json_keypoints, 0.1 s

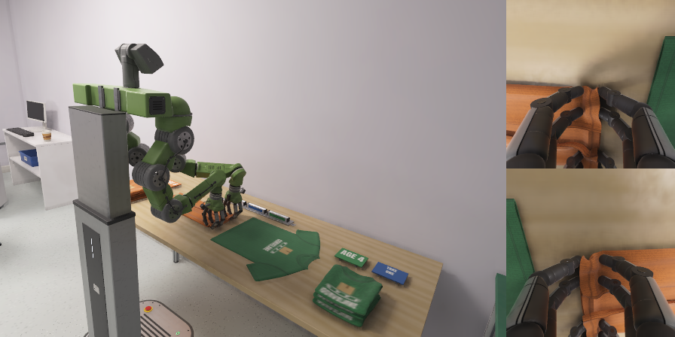R 338 -165 16, 0 10 -99, 2 99 10, 23, tips 18 -19 146, 18 20 146, -18 19 147, -18 -21 146. L 479 -166 17, 0 10 -99, -2 -99 -10, 20, tips 19 18 146, 18 -18 147, -18 -19 147, -18 18 147. Base. Camera -661 -1125 733, 77 57 -29, 60 -79 6
{"right": {"points": [338.6, -176.9, 135.6, 337.8, -186.2, 14.1, 338.6, -143.6, 18.4], "thumb": [18.2, -18.6, 146.3], "index": [18.4, 20.2, 146.3], "middle": [-18.4, 18.8, 146.6], "ring": [-18.4, -21.1, 146.0]}, "left": {"points": [479.4, -178.1, 136.0, 478.8, -186.0, 14.6, 479.5, -146.2, 18.6], "thumb": [18.6, 18.0, 146.4], "index": [18.4, -18.0, 146.7], "middle": [-18.4, -18.8, 146.7], "ring": [-18.4, 18.1, 146.7]}, "base": [0.0, 0.0, 0.000]}

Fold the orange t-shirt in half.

{"right": {"points": [338.1, -174.1, 133.0, 337.0, -179.6, 11.8, 337.7, -144.0, 15.5], "thumb": [18.2, -14.6, 146.3], "index": [18.4, 16.1, 146.3], "middle": [-18.4, 13.7, 146.6], "ring": [-18.4, -18.2, 146.0]}, "left": {"points": [479.7, -174.9, 134.2, 479.0, -178.6, 13.2, 479.6, -146.6, 16.5], "thumb": [18.6, 14.0, 146.4], "index": [18.4, -13.0, 146.7], "middle": [-18.4, -13.7, 146.7], "ring": [-18.4, 13.0, 146.7]}, "base": [-0.2, -0.2, 0.000]}
